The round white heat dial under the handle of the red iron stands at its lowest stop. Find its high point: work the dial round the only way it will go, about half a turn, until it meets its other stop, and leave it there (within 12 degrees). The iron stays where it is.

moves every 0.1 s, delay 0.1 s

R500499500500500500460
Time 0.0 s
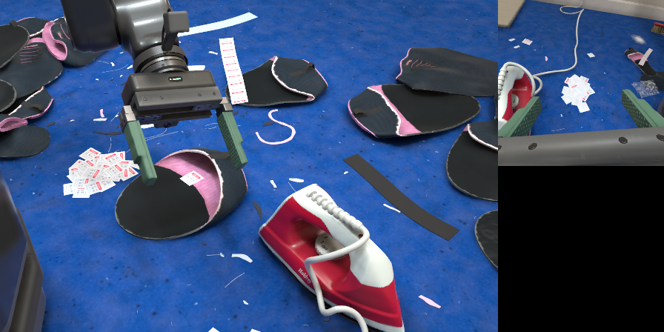C540 R484601365535548419416477450110e453483411

R501500499503500504460
R504501497507500510460
R507502494511500516460
R509503493516499520460
R511504493519496521460
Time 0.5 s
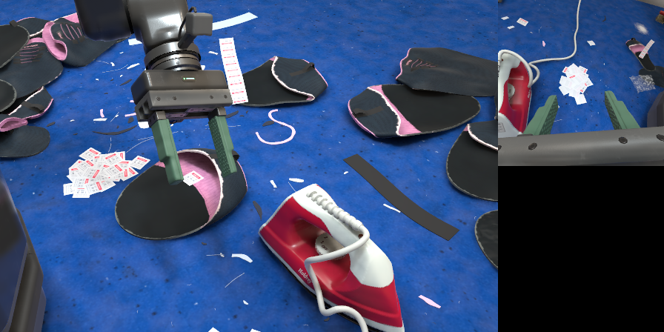C540 R487602363523566428423467446043e459474403

R511505493521493520460
R511506493523491517477
R512507493524489514500
R512509494524486511500
R511510494524484507500
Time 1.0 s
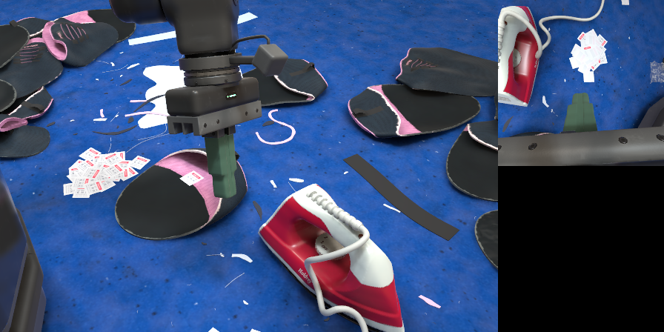C540 R493606360508593465445475420000e469463382

R510508496520486503500
R507506498514489500500
R505505499509492498500
R504504499508493498500
R503504499508493499500
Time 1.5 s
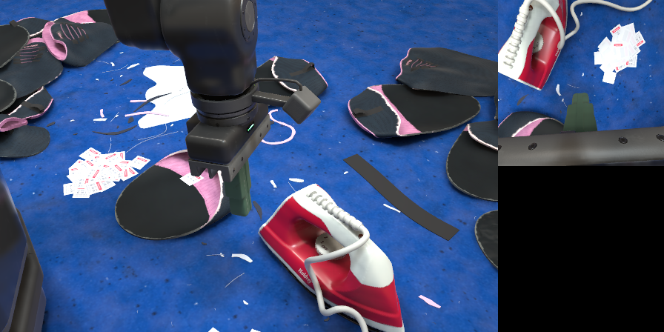C540 R497610359511599492463497407000e474463367

R503504499508493498500e504504492
R504506500508492496500e502506501
R506507500508490494500
R506508499508488493500
R506509499509487492500
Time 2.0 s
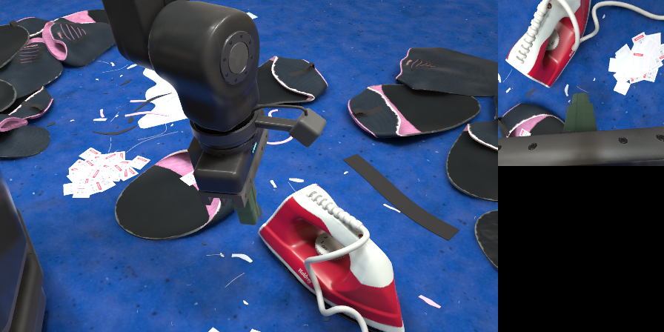C540 R500614358519598510480513403000e476467363

R507512501510484487500
R509515502510481482500
R510516502507481479500
R509517503504481477500
R509518504501482476500
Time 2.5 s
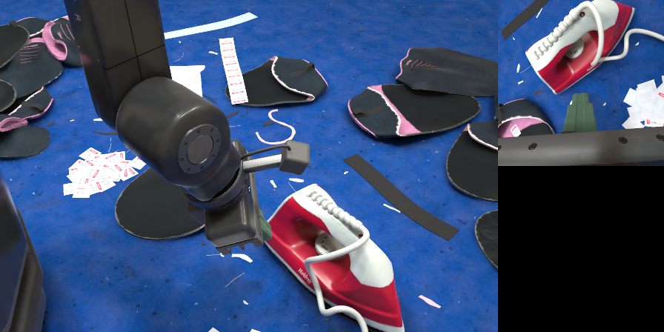C540 R505622359541585533519527406000e479482354

R509517504499484476500
R507514504498489480500
R504511503498493486500
R502505502
R500501500499499498500
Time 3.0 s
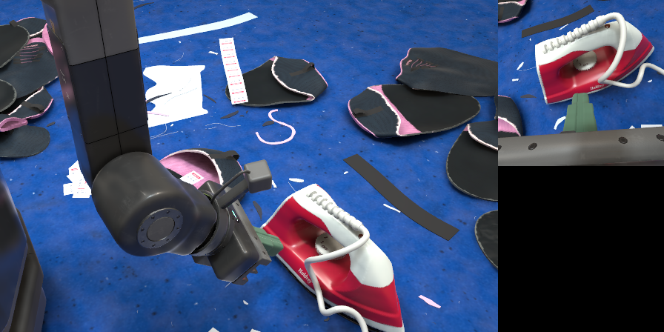C540 R508629361558571540543515411000e480496353

hold
hold
R509501507502507501500
R517503514504513501500
R520503517505516500500
